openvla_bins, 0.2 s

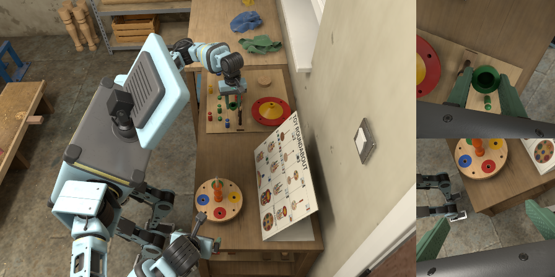R -27 298 960, 17 10 98, 97 15 -18, 110. L 109 -145 1385, 7 72 69, -99 14 -4, 36. Base. Camera 1190, -6 -62 -78

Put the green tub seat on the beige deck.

128 128 128 128 128 128 255 119 161 110 129 128 128 1 128 128 128
